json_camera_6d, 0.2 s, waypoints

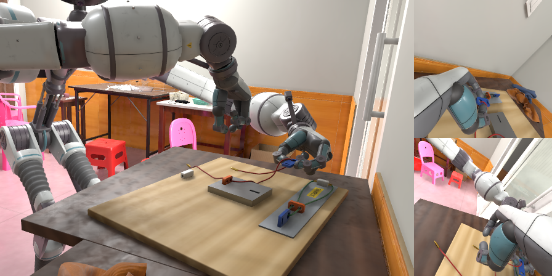R 57 -12 849, -7 97 23, 67 -12 73, 6, tips 24 40 133, 26 77 136, 9 55 93. L 188 66 752, -68 48 -55, -70 -22 68, 7, tips 24 -37 134, 27 -74 136, 9 -56 79. Base. Camera 1078, 6 -97 -24
{"right": {"position": [0.057, -0.012, 0.849], "rotation": [-0.741, -0.205, 0.640, 0.668, -0.121, 0.734], "gripper": 0.006, "thumb": [0.024, 0.040, 0.133], "index": [0.026, 0.077, 0.136], "middle": [0.009, 0.055, 0.093]}, "left": {"position": [0.188, 0.066, 0.752], "rotation": [-0.206, -0.850, -0.485, -0.699, -0.219, 0.681], "gripper": 0.007, "thumb": [0.024, -0.037, 0.134], "index": [0.027, -0.074, 0.136], "middle": [0.009, -0.056, 0.079]}, "base": [0.000, 0.000, 0.000]}

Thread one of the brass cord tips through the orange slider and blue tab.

{"right": {"position": [0.075, 0.001, 0.849], "rotation": [-0.740, -0.200, 0.642, 0.669, -0.121, 0.733], "gripper": 0.006, "thumb": [0.024, 0.040, 0.134], "index": [0.026, 0.077, 0.136], "middle": [0.008, 0.055, 0.092]}, "left": {"position": [0.188, 0.066, 0.751], "rotation": [-0.201, -0.853, -0.482, -0.704, -0.217, 0.677], "gripper": 0.000, "thumb": [0.025, -0.044, 0.132], "index": [0.028, -0.069, 0.133], "middle": [0.009, -0.056, 0.079]}, "base": [0.000, 0.000, 0.000]}
